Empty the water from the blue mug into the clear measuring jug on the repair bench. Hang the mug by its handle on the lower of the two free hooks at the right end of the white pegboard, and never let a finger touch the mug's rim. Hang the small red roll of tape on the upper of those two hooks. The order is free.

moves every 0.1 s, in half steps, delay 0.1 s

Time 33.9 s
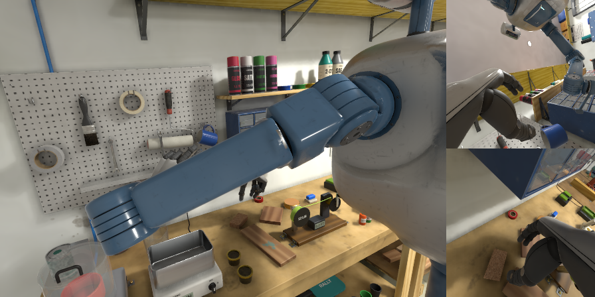C516 R526653544472596497569522570085t521513677i533619678m509620677r486557594l469555585e632566528 L459572487538480590442571540103t521495677i534372678m509371678r486443594l470444584e449556351

R531556559524514495500
R530548553521512496500
R526536545517510498500
R525530539514510498500e476498492 L504498498
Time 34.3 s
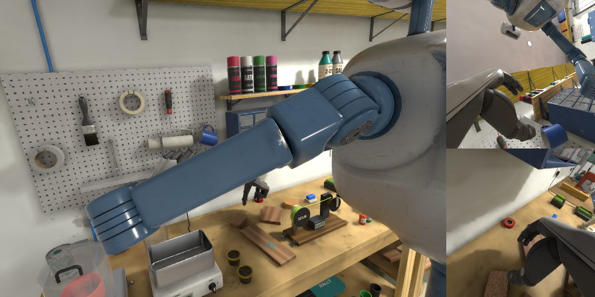C516 R532666557477596514576508565085t521513677i533619678m509620677r486557594l469555585e629570524 L459571487538480590442571540103t521495677i534372678m509371678r486443594l470444584e449556351

R523524533514508498500e475494493
R518516529511506499500
R514512518506504499500
R509506512504504501500
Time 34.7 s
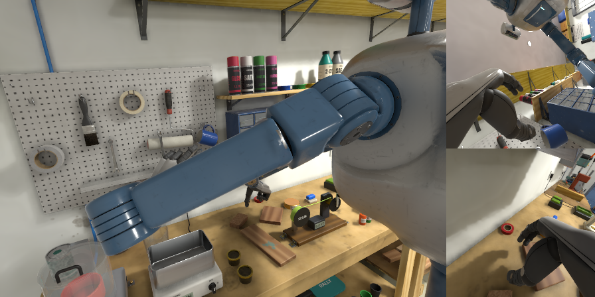C516 R536672565480595524579501561085t521513677i533619678m509620677r486557594l469555585e627571523 L459572487538480590442571540103t521495677i534372678m509371678r486443594l470444584e449556351

R505500504503502500500
R504498501
hold
hold
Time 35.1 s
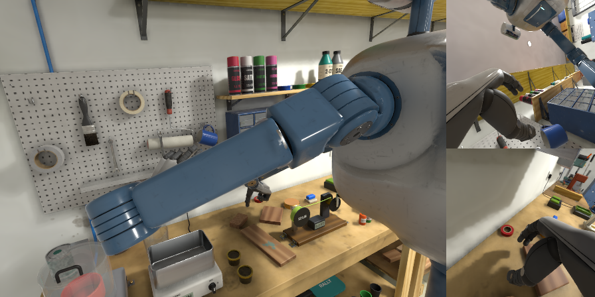C516 R537673567480594526580500560085t521513677i533619678m509620677r486557594l469555585e627571523 L459572487538480590442571540103t521495677i534372678m509371678r486443594l470444584e450556351

hold
hold
R504496498 L507496500
R505494496 L509496502
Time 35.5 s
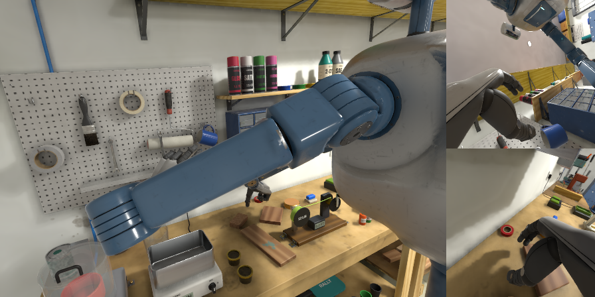C516 R537673567480594526580500560085t521513677i533619678m509620677r486557594l469555585e627571523 L459572487538480590442571540103t521495677i534372678m509371678r486443594l470444584e449556351

L507496500
hold
R503498500
hold
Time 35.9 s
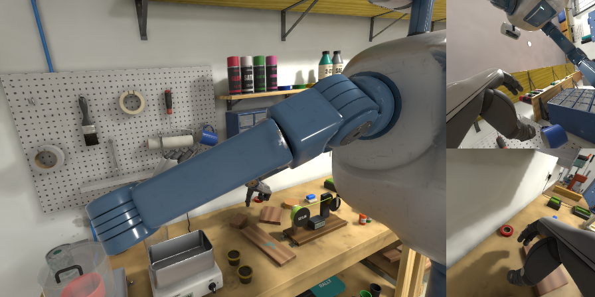C516 R538673566480594526580500560085t521513677i533619678m509620677r486557594l469555585e627571523 L460571487538480590442571540103t521495677i534372678m509371678r486443594l470444584e450556351

R508498503t500496500i500504500m500503501
R516502512
R529506525
R540510536500498500500
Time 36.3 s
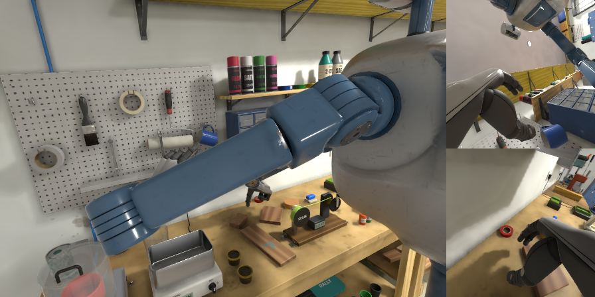C516 R539673568481594526580500560090t521511677i533622678m509622678r486557594l469555585e628571523 L460572487538480590442571540103t521495677i534372678m509371678r486443594l470444584e450556351

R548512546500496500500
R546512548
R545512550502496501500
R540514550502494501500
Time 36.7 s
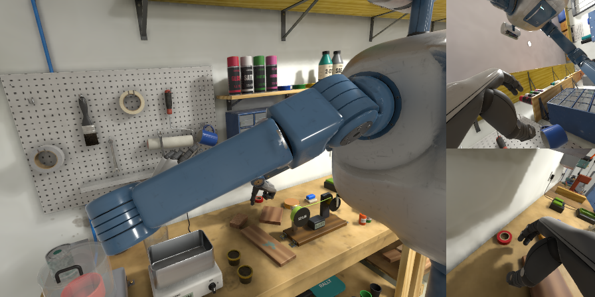C516 R548677577480595526579500561092t521510677i533623678m509623678r486557594l469555585e635570527 L460571487538480590442571540103t521495677i534372678m509371678r486443594l470444584e449556351

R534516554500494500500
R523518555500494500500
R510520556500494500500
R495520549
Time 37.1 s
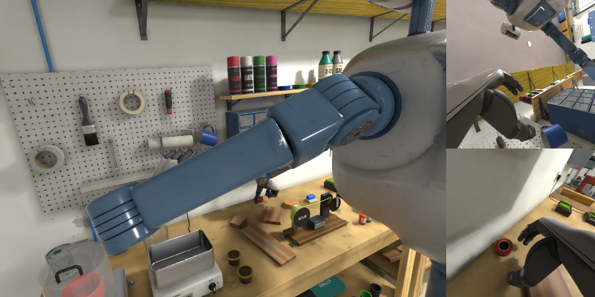C516 R554681589479595525576500565092t521510677i533623678m509623678r486557594l469555585e639570528 L460571487538480590442571540103t521495677i534372678m509371678r486443594l470444584e450556351

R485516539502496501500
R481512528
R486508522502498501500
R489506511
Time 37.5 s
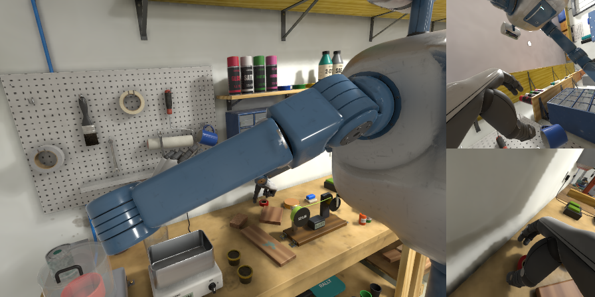C516 R551685599478595524574500567092t521510677i533623678m509623678r486557594l469555585e632572525 L460572487538480590442571540103t521495677i534372678m509371678r486443594l470444584e450556351

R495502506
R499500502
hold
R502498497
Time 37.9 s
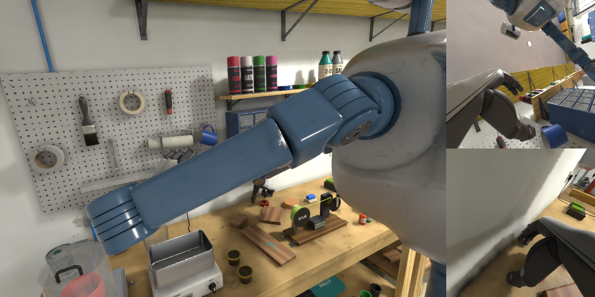C516 R549686601478595524574500567092t521510677i533623678m509623678r486557594l469555585e629572523 L460571487538480590442571540103t521495677i534372678m509371678r486443594l470444584e450556351

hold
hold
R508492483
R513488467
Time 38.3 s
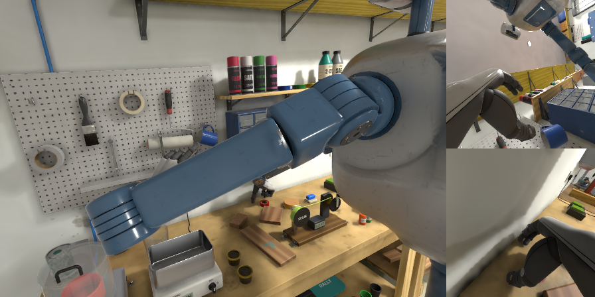C516 R549686601478594524574500567092t521510677i533623678m509623678r486557594l469555585e628572523 L460571487538480590442571540103t521495677i534372678m509371678r486443594l470444584e450556351

R520488457
R522494451
R523500457
R520506465
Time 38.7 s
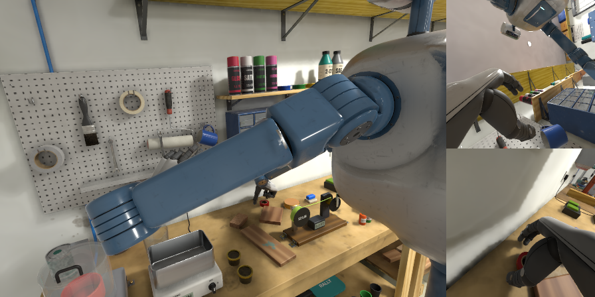C516 R552685593478594525574500567092t521510677i533623678m509623678r486557594l469555585e636571526 L460571487538480590442571540103t521495677i534372678m509371678r486443594l470444584e450556351

R517506475
R512506481498498499500
R509502492
hold
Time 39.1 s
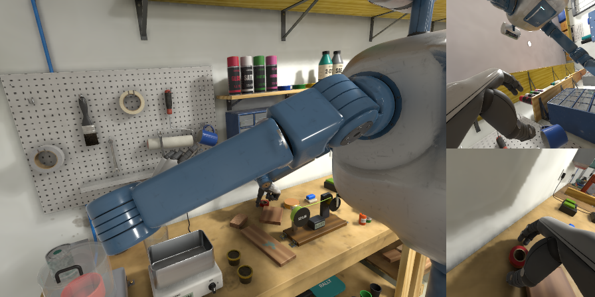C516 R555686587478594524573500568092t521510677i533623678m509623678r486557594l469555585e640572527 L460571487538480590442571540103t521495677i534372678m509371678r486443594l470444584e450557351

hold
hold
Rt500502500i500497500m500496500
Rt500506500i500493500m500493500
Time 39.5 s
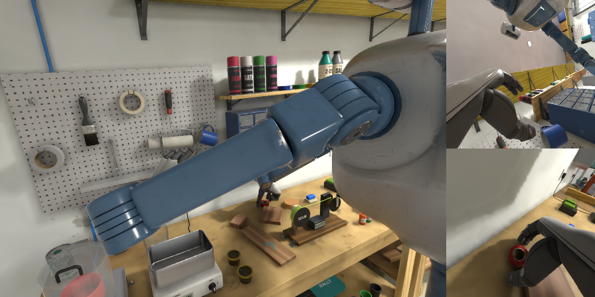C516 R556686587478595524573500568092t521510677i533623678m509623678r486557594l469555585e640572527 L460571487538480590442571540103t521495677i534372678m509371678r486443594l470444584e450556351

Rt500509500i500490500m500490500
Rt500510500i500489500m500489500
Rt500510500i500489500m500489500
Rt500509500i500489500m500489500
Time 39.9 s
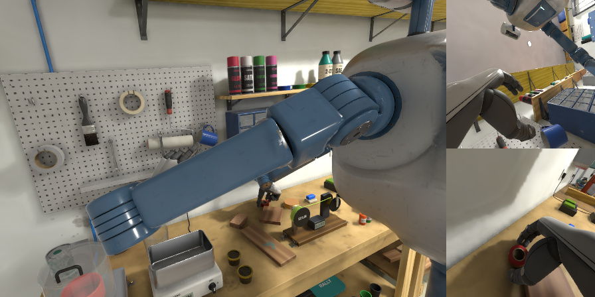C516 R556686587478595524573500568074t521518677i533614678m509613678r486557594l469555585e640572527 L460571487538480590442571540103t521495677i534372678m509371678r486443594l470444584e450556351

Rt500509500i500489500m500489500
Rt500510500i500494500m500494500
Rt500498499i500495500m500499499
Rt500503499i500499500m500496499
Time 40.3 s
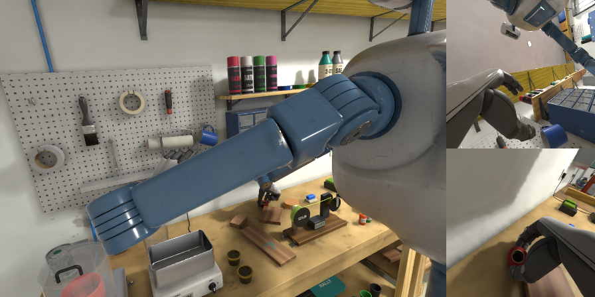C516 R555686587478595524573500568055t522525677i533601678m509603679r486557594l469555585e640572527 L460571487538480590442571540103t521495677i534372678m509371678r486443594l470444584e450556351

Rt500508498i500496499m500493498r500501497l501501497
Rt501516498i499495499m500492498r500500496l501501496
Rt501517497i499494498m500492497r500500496
Rt501517498i499493499m500491498r500500496l501501496
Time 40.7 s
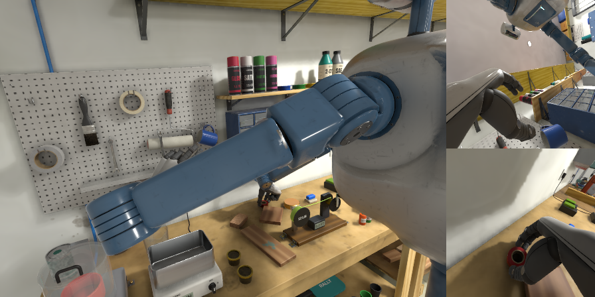C516 R555686587478595524573500568054t522525677i534600678m509602678r486557591l470556582e640572527 L460571487538480590442571540103t521495677i534372678m509371678r486443594l470444584e450556351

Rr500500496
Rr500501496l501501497
Rm500490497r500501496l500501497
R502490497
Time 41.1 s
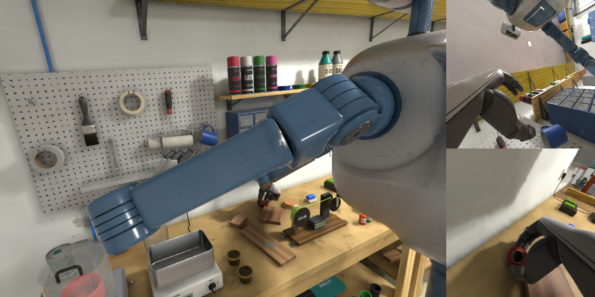C516 R555686587478595524573500568053t522526677i533600678m509602679r486557587l470557578e640572527 L460571487538480590442571540103t521495677i534372678m509371678r486443594l470444584e450556351

R502476491500498500500r500501496l500501497e500498503
R503464482501496498500e510492507
R507460470501492496500r499501497l500501497
R511454456500488493500
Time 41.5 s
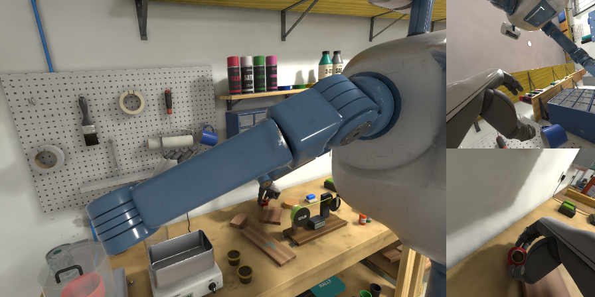C516 R555682585478595524572499569053t522526677i533600678m509601679r486559582l470558575e643571529 L460572487538480590442571540103t521495677i534372678m509371678r486443594l470444584e450557351

R514448443501484488500r499502498l500501498
R511440433503478487500
R505432431503474482500
R498424433503470480500e483434525
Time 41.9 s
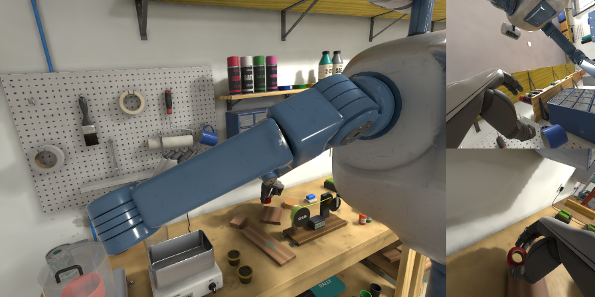C516 R558672573482596523563493577053t522526677i533600678m509601679r486560580l469560573e649565533 L460571487538480590442571540103t521495677i534372678m509371678r486443594l470444584e450557351

R492424438503468480500e476426525
R489426441503468480500e478436519
R489428441502468481500
R487424442503468482500e467430513
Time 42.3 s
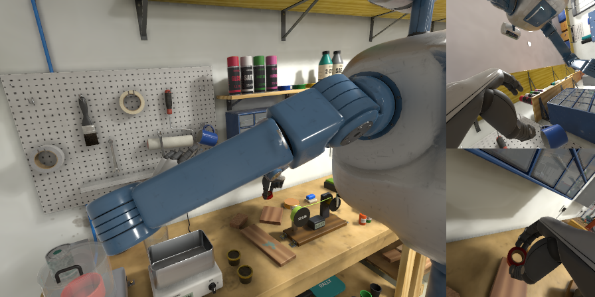C516 R556656560490597524542482589053t522526677i533600678m509601679r485560580l469560572e647551538 L460572487538480590442571540103t521495677i534372678m509371678r486443594l470444584e450557351

R484424442505466484500e456414512
R481422443506466482500
R479420441506466482500
R478418443505468484500
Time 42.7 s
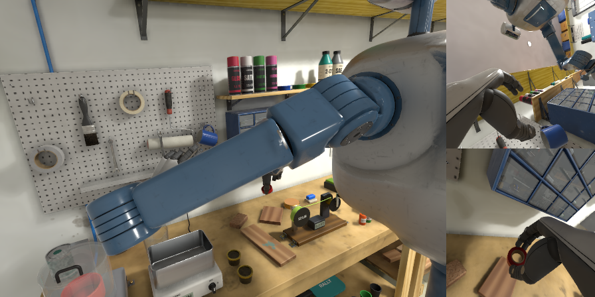C516 R553640548496596526517475595053t522526677i533600678m509601679r485560580l469560572e641535541 L460571487538480590442571540103t521495677i534372678m509371678r486443594l470444584e450557351

R475418443505468484500
R473414447507466485500
R472412448508466486500
R468410450507466488500
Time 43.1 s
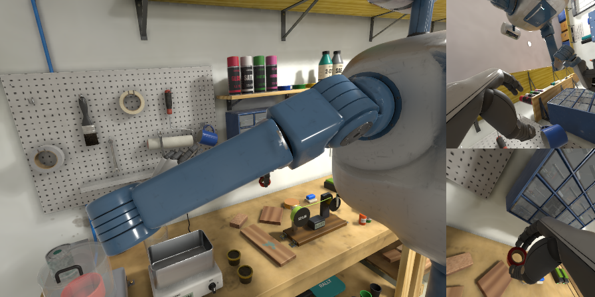C516 R547622536500595531490469595053t522526677i533600678m509601679r485560580l469560572e635521541 L460571487538480590442571540103t521495677i534372678m509371678r486443594l470444584e449557351

R465410453507466488500
R466408456509466489500
R464408458510468490500
R464408462510470490500t499516497m500491497r500501499e487438487
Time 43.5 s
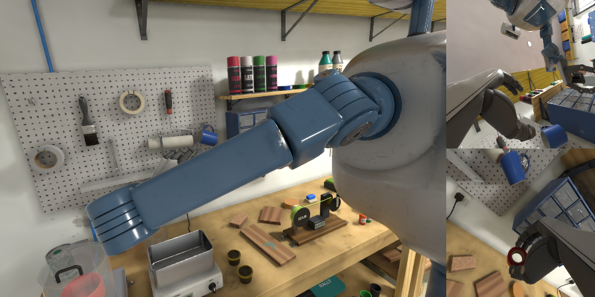C516 R539603526500593537463466586053t522526677i533600678m509601679r485560580l469560572e629504539 L460571487538479590442571540103t521495677i534372678m509371678r486443594l470444584e450557351

R462406464509470492500e497450490
R462406468509470492500e500442487
R462406471510470493500e498434483
R463406472512470494500
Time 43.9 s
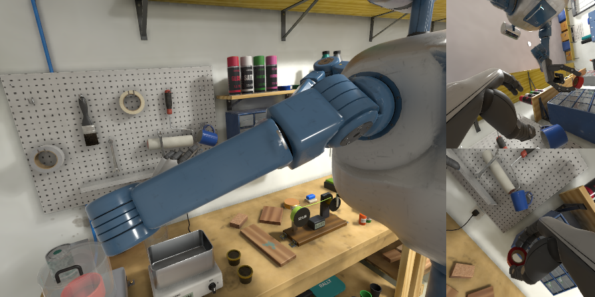C516 R530583519498590544442463573053t521526677i533599678m509601678r486561579l469560572e627490536 L460572487538480590442571540103t521495677i534372678m509371678r486443594l470444584e450557351

R462404474512470494500
R460406480512472494500
R459404484514472495500
R460404490515474494500
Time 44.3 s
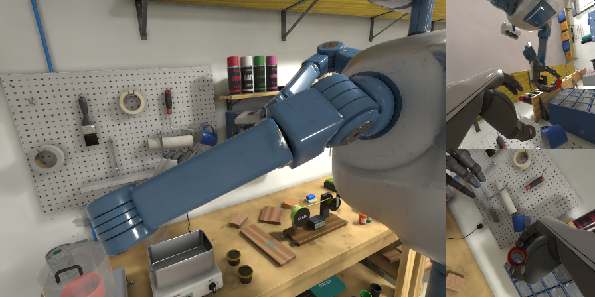C516 R520563514492586551426461554053t521526677i533599678m509602678r486561579l469560572e628474531 L460571487538480590442571540103t521495677i534372678m509371678r486443594l470444584e450557351

R460404497514474495500
R458404503514474495500t501516497
R459406511515476497500
R458406516515476497500
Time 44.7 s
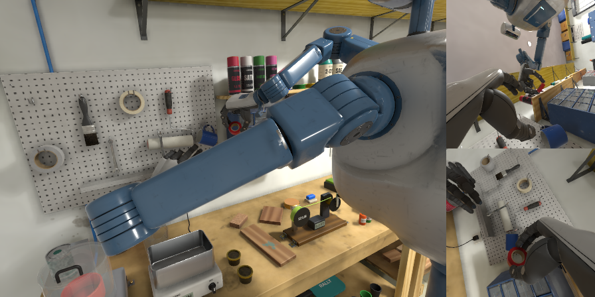C516 R510542514486580559415460534053t521526677i533599678m509601678r486561579l469560572e631460526 L460571487538480590442571540103t521495677i534372678m509371678r486443594l470444584e450557351

R459408521515476497500
R458408528517478498500
R459412534517480498500
R460416540517482498500
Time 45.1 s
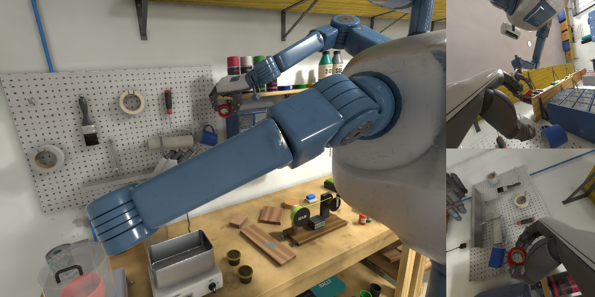C516 R499522518479573565409462514053t521526676i533599678m509601678r486561579l469560572e636451522 L460571487538480590442571540103t521495677i534372678m509371678r486443594l470444584e450557351

R462420544517482498500
R466426544515484497500
R470434545514486498500
R476444542513488500500
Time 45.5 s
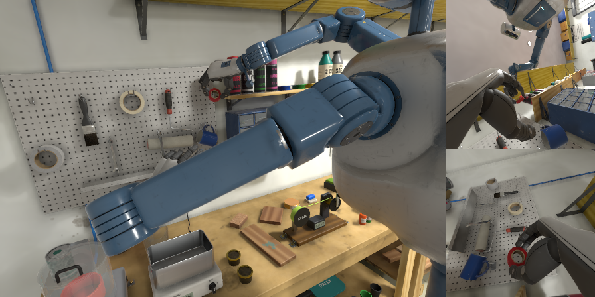C516 R490505527474565571406465498053t521526676i533599678m509601678r486561579l469560572e638445518 L460571487538480590442571540103t521495677i534372678m509371678r486443594l470444584e450557351

R480454540510490500500
R484462533508494499500
R488470529507496500500
R491476521506496502500
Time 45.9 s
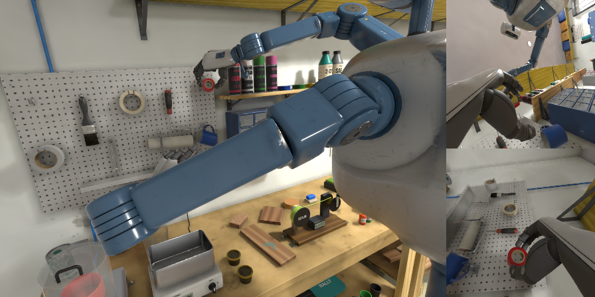C516 R484495536470560574406468488053t521526676i533599678m509601678r486561579l469560572e638443516 L460571487538480590442571540103t521495677i534372678m509371678r486443594l470444584e450556351

R496482515504496501500
R500488510t502516498i499493498
hold
hold
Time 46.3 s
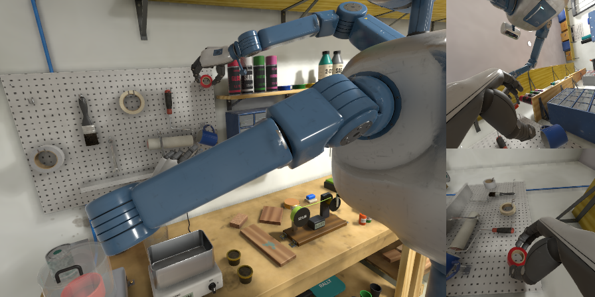C516 R481491539468558575406468485053t521526676i533599678m509601678r486561579l469560572e638443516 L460571487538480590442571540103t521495677i534372678m509371678r486443594l470444584e450556351

hold
hold
hold
R506498499
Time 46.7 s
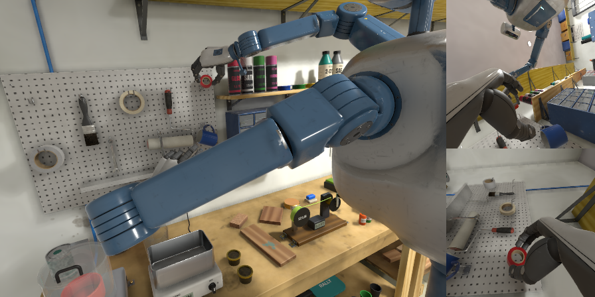C516 R481491540468558575406468485053t522526677i533599678m509601678r486561579l469560572e638443516 L460571487538480590442571540103t521495677i534372678m509371678r486443594l470444584e450556351

R508498499
hold
hold
hold
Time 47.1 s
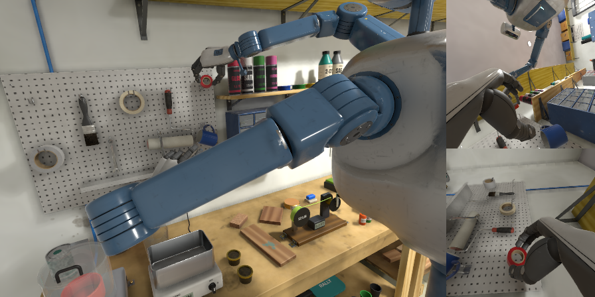C516 R482491540468558575406468485053t522526677i533599678m509601678r486561579l469560572e639443516 L460571487538480590442571540103t521495677i534372678m509371678r486443594l470444584e450556351

R501504508
R499510522
R498512529t500517498
R499510527
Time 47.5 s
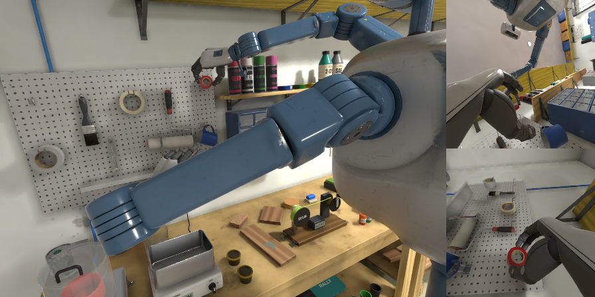C516 R481492542468558575406468485053t522526677i533599678m509601678r486561579l469560572e638444517 L460571487538480590442571540103t521495677i534372678m509371678r486443594l470444584e450556351

R501508521
R501506518
R501502516e486512502
R501504516502500501500e483512502
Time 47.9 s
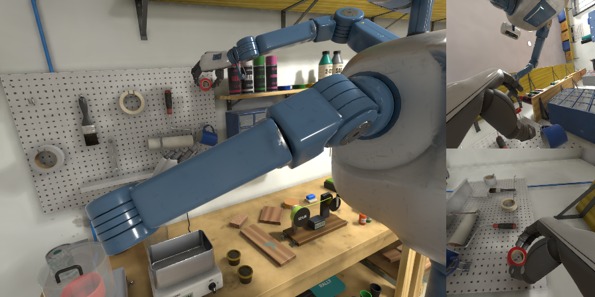C516 R480495548468558575406468485053t522526677i533599678m509601678r486561579l469560572e638447519 L460572488538480590442571540103t521495677i534372678m509371678r486443594l470444584e450556351

R498504516
R498506519
R499506517503498500500
R500506513510496497500t499516498
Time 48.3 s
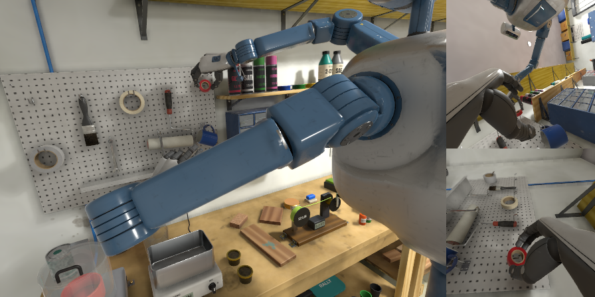C516 R479496551468558575406468485053t522526677i533599678m509601678r486561579l469560572e636448520 L460571487538480590442571540103t521495677i534372678m509371678r486443594l470444584e450556351

R500506510514496495500
R500506507518494493500
R498508509520494493500
R497510510520494493500
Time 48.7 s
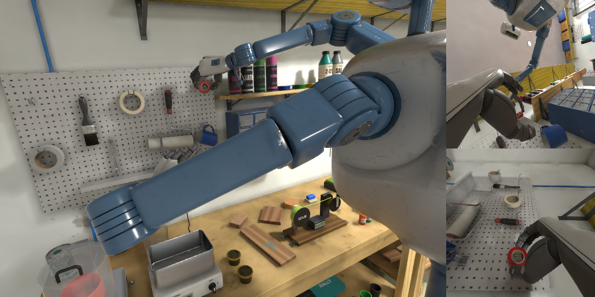C516 R478498555468550580406474478053t521526677i533599678m509601678r486561579l469560572e635449520 L460571487538480590442571540103t521495677i534372678m509371678r486443594l470444584e450556351

R500514510518494493500
R501514508515494494500
R502516507511496496500t500517497
R502514504511496496500
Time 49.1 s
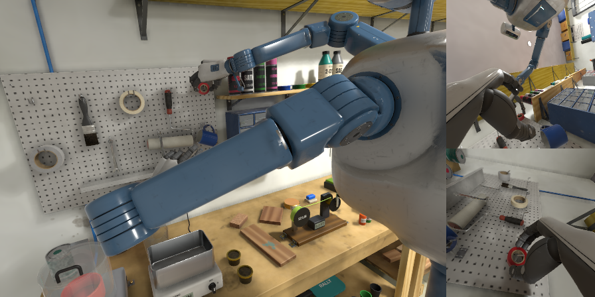C516 R476501557467542584406482472053t521526677i533599678m509601678r486561579l469560572e634450520 L460572487538480590442571540103t521495677i534372678m509371678r486443594l470444584e450557351

R504512501510498497500
R504508498506498499500
hold
R506498499
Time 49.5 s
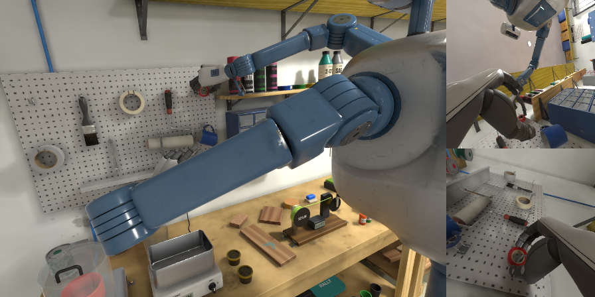C516 R476504558466538586406486469053t521526677i533599678m509601678r486561579l469560572e633452521 L460571487538480590442571540103t521495677i534372678m509371678r486443594l470444584e450556351

hold
hold
Rt501512498i500495499m500493498
R504498498501500498500t500504500i500498500m500498500
